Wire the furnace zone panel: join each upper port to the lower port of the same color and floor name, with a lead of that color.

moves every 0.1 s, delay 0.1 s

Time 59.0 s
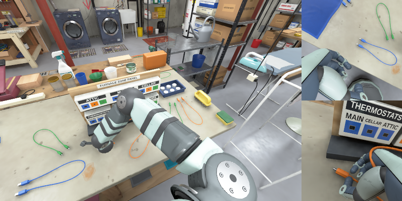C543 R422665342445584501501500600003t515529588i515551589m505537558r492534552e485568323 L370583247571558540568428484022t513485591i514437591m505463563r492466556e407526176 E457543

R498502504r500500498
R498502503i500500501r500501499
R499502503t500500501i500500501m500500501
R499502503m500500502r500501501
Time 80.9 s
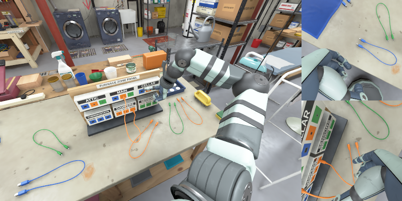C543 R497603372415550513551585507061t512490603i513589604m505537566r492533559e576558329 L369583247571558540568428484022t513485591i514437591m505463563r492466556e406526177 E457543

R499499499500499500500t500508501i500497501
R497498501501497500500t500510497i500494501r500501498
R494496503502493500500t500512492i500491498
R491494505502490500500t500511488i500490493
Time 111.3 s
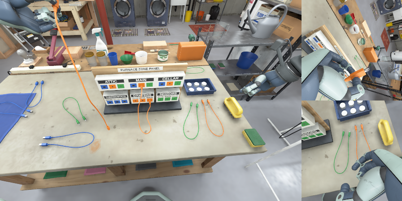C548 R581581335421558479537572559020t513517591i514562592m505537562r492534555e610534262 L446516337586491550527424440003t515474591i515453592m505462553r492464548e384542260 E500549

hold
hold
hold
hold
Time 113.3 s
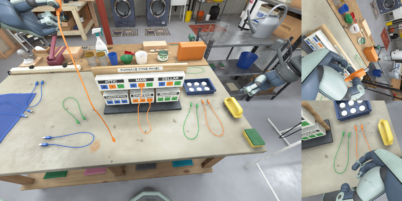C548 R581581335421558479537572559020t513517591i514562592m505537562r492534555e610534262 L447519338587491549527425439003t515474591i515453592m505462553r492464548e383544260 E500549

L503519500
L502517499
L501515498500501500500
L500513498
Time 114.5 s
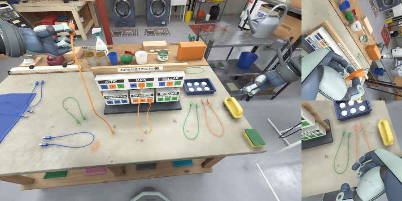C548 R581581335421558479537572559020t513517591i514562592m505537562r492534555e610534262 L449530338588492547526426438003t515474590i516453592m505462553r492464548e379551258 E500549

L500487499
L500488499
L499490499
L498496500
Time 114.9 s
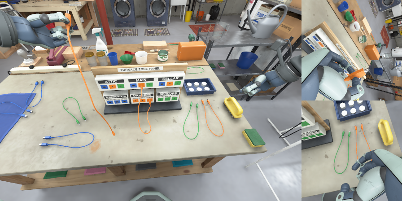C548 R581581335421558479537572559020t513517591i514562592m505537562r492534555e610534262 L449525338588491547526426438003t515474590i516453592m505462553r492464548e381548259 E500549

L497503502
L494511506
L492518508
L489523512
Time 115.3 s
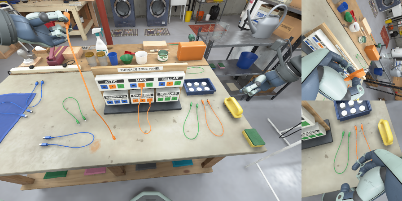C548 R581581335421558479537572559020t513517591i514562592m505537562r492534555e610534262 L447526340588492547526426438003t515474590i516453592m505462553r492464548e381548259 E500549

L485524516
L482524520
L480523523
L478521526
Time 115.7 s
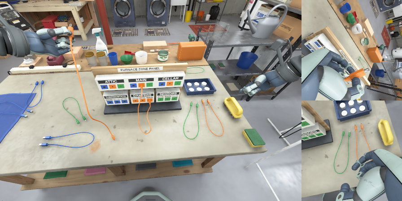C548 R581581335421558479537572559020t513517591i514562592m505537562r492534555e610534262 L441537348588491547526426438003t515474590i516453592m505462553r492464548e379554258 E500549

L477520528
L476517529
L476515530
L476512530e508502519
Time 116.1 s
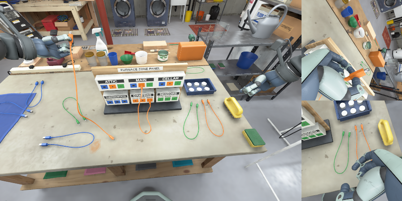C548 R581581335421558479537572559020t513517591i514562592m505537562r492534555e610534262 L430546360588492547526426438003t515474590i516453592m505462553r492464548e379557261 E500549

L475510531
L479511528499500499500
L486512523498500499500
L498517512495500498500
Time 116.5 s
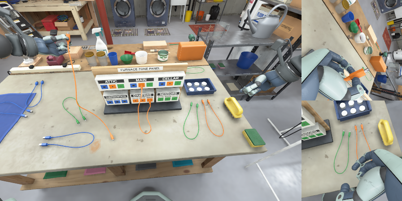C548 R581581334421558479537572559020t513517591i514562592m505537562r492534555e610534262 L420551374588491547525425438003t515474590i516453592m505462553r492464548e383556269 E500549

L511522502492500497500
L524527493490499496500
L532531486489500495500
L534534483488500495500
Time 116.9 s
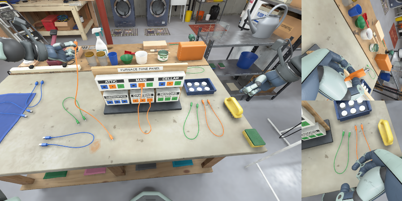C548 R581581334421558479537572559020t513517591i514562592m505537562r492534555e610534262 L424561377588493548522418447003t515474590i516453592m505462553r492464548e384558272 E500549

L533537484488500496500
L531539485489500496500
L529540486490501496500
L528541486490501496500
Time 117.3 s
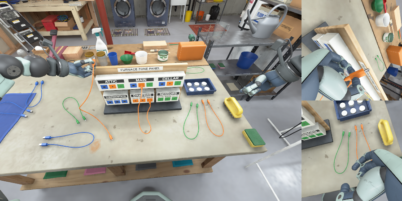C548 R581581334421558479537572559020t513517591i514562592m505537562r492534555e610534262 L438578371587495549516409463003t515474590i516453592m505462553r492464548e383563271 E500549

L528542486490500496500
L528542486490500496500
L527542486490501496500e505519510
L526543487491501496500e505519511
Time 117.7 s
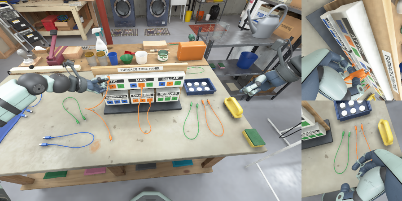C548 R581581334421558479537572559020t513517591i514562592m505537562r492534555e610534262 L451596366587497549509403477003t515474590i516453592m505462553r492464548e383569273 E500549

L525545488491500496500
L524544488492500497500
L523545488492501497500
L521546489492500497500
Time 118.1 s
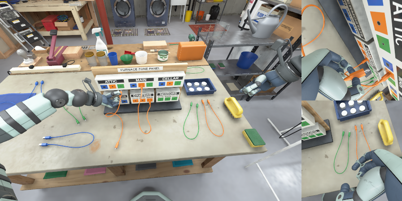C548 R581581334421558479537572559020t513517591i514562592m505537562r492534555e610534262 L462616361587499548504401490003t515474590i516453592m505462553r492464548e386577277 E500549

L520546490492500497500
L520544491493500497500
L519542494493500497500
L515534501495500498500e518522513
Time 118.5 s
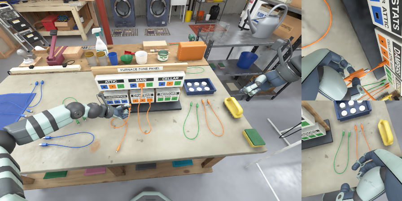C548 R581581334421558479537572559020t513517591i514562592m505537562r492534555e610534262 L472637357588500548499400502003t515474590i516453592m505462553r492464548e391585282 E500549

L511526509496500499500
L506516515497500499500
L501506517
L499501513
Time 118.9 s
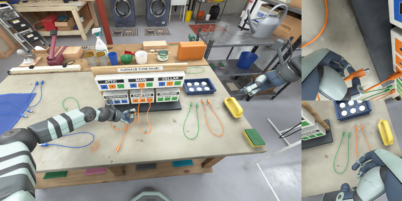C548 R581581334421558479537572559020t513517591i514562592m505537562r492534555e610534262 L477649361588501548496401509003t515474590i516453592m505462553r492464548e398592288 E500549

L499499508
L499499503
hold
hold
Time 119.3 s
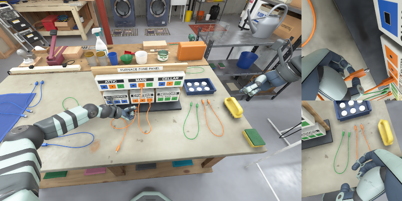C548 R581581334421558479537572559020t513517591i514562592m505537562r492534555e610534262 L477650365588501548496401509003t515474590i516453592m505462553r492464548e401592290 E500549

hold
L499499501499498500500
L499499503497496499500
L499498504497496499500
L498498503497496500500
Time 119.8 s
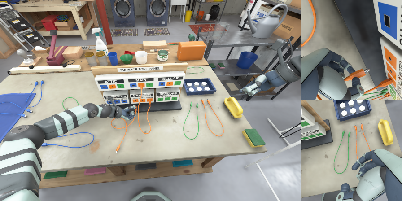C548 R581581334421558479537572559020t513517591i514562592m505537562r492534555e610534262 L476650366586501550495401511003t515474590i516453592m505462553r492464548e401592291 E500549

L498498504
L499499504
L499500504
L499499504
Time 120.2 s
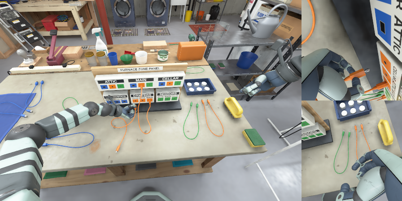C548 R581581334421558479537572559020t513517591i514562592m505537562r492534555e610534262 L476649369584503553495401514003t515474590i516453592m505462553r492464548e402592291 E500549

L499499504
L499499504
L500499504
L499499504500499500500
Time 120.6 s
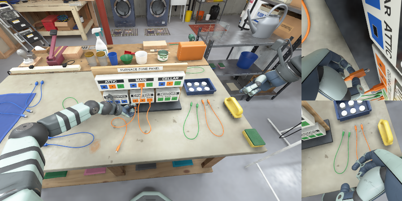C548 R581581334421558479537572559020t513517591i514562592m505537562r492534555e610534262 L476649371585503553495401514003t515474590i516453592m505462553r492464548e404592293 E500549

L499499504
L499499505
L499499504
L499499504
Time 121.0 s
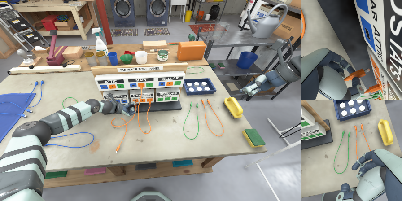C548 R581581334421558479537572559020t513517591i514562592m505537562r492534555e610534262 L475649373584503554494401514003t515474590i516453592m505462553r492464548e406592294 E500549

L499499503
L499500502
L499500501
L499499501
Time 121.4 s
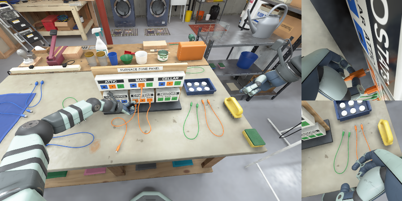C548 R581581334421558479537572559020t513517591i514562592m505537562r492534555e610534262 L475650375584503554494401514003t515474590i516453592m505462553r492464548e407592295 E500549

hold
L499499501
L499499502
L499499503
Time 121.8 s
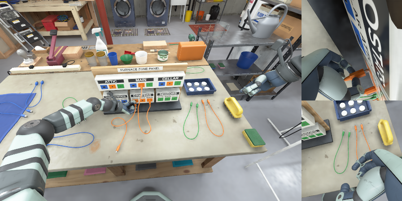C548 R581581334421558479537572559020t513517591i514562592m505537562r492534555e610534262 L475649376584503554494401514003t514474590i516453592m505462553r492464548e408592295 E500549

L499499504t501494498i501506497
L499499504t501493498i501507496r500500499
L499499499t502492498i502508496m500500499
Lt502492497
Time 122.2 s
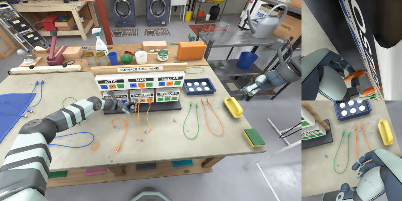C548 R581581335421558479537572559020t513517591i514562592m505537562r492534555e609534262 L475650377584503554494401514003t513473590i515453592m505462553r492464548e409592296 E500549

hold
Li500509495
hold
hold
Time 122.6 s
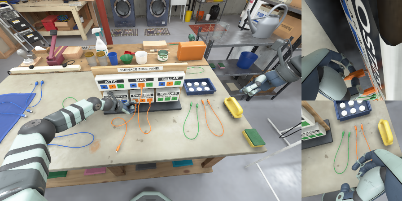C548 R581581334421558479537572559020t513517591i514562592m505537562r492534555e609534262 L475650377584503554494401514002t514473590i517453592m505462553r492464547e408592296 E500549

Lt502493497i502507496
L499500499500499500500t502492497i502509496
L499499500499494499500t502491496i502510495
L500499502498489499500t502490496i501511494
